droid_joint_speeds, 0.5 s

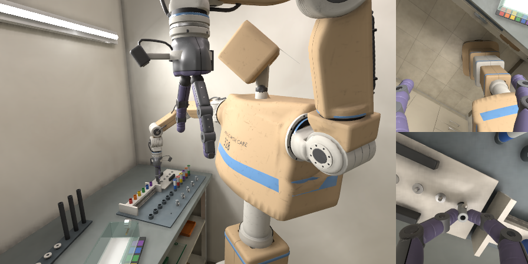R joints 81 77 -116 76 -54 8 19, 281 -595 59, 1 3 -100, 30 95 3, 8, tips 0 -12 145, 0 13 146. L joints 167 6 -146 83 -84 78 -141, 328 244 554, 0 0 -100, 0 -100 0, 126, tips 0 75 146, 0 -74 147. Torso joints 649. Base. Camera 430 564 646, -32 -91 -25, -94 33 -1

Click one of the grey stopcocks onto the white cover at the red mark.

[-0.10, -0.05, -0.02, -0.09, 0.11, 0.05, -0.01, 1.00, 0.000, 0.046, -0.036, 0.000, -0.065, -0.060, 0.00, -0.01, 0.00, -0.01, 0.00, 0.01, 0.00, 0.00, 0.000, 0.000, 0.000, 0.000, 0.000, 0.000, 0.000, 0.000, 0.000, 0.000]
